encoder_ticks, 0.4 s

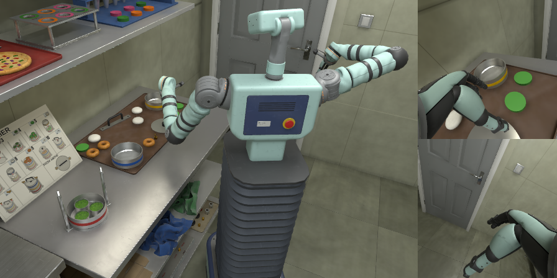R joints 103 103 -105 123 -134 63 -98, 458 -384 1168, 22 27 -94, 77 -63 0, 81, tips 13 -10 103, 18 89 104, 3 90 105. L joints 15 25 16 102 47 -94 66, 499 404 980, 21 -29 -94, -80 -61 1, 50, tips 13 3 104, 13 -81 105, 6 -37 62. Torso joints 360. Base. Camera -1141 364 1884, 81 -9 -57, -9 -100 4
3218,3218,852,3445,529,2765,933,81,13,-10,103,18,89,104,3,90,105,2213,2328,2229,3211,2586,976,2800,50,13,3,104,13,-81,105,6,-37,62,360,0,0,2048

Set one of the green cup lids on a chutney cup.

3218,3219,852,3446,529,2765,933,81,13,-10,103,18,89,104,3,90,105,2373,2299,2160,2973,2459,1123,2797,50,13,3,104,13,-82,105,6,-37,61,360,0,0,2048
